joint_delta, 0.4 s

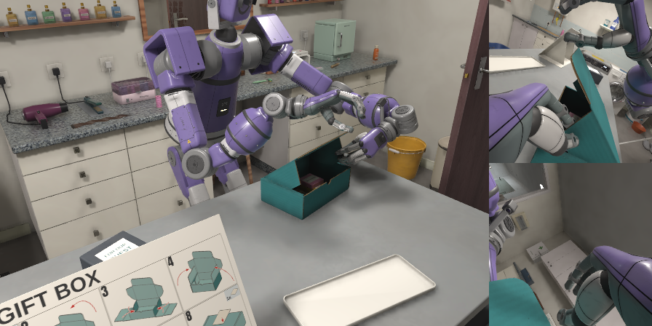R joints 49 8 -38 120 -8 -45 2, 553 67 1095, 85 18 -49, 33 55 77, 30, tips 15 24 124, 21 69 125, 4 69 125, -12 70 122. L joints 71 32 -36 63 112 -97 -19, 471 125 955, -72 -45 -52, -53 85 0, 0, tips 14 -40 124, 22 -52 125, 3 -55 126, -12 -44 120. Torso joints 448. Base. Camera 1147 -786 1467, -70 56 -44, 63 78 -3

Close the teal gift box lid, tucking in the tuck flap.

R503508492492500513507496t500502500i500497500m500497500r500495500 L499502501504498504503500t513476489i498512495m502517489r500500500 B500500500
